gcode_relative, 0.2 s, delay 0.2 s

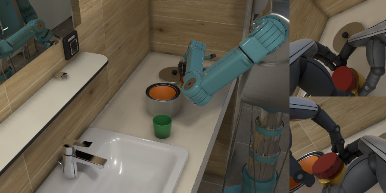R 407 15 997, 30 87 -38, 94 -33 -1, 51, tips 14 14 124, 20 80 125, 4 81 125. L 408 18 1031, 0 0 -100, -78 62 0, 60, tips 15 -9 125, 21 -84 125, 4 -84 126. Base. Camera -221 1474 1960, 43 -72 -55, -87 -50 -3

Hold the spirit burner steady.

T1 G91 G1 X0.0 Y0.0 Z0.0 A0.0 B0.0 C0.0 S36.2
T2 G91 G1 X0.4 Y-0.1 Z0.9 A0.1 B-0.1 C20.3 S56.8
T2 M100 (thumb) 0.0 -2.2 -0.1
T2 M100 (index) 0.0 2.9 0.0
T2 M100 (middle) 0.0 3.3 0.0
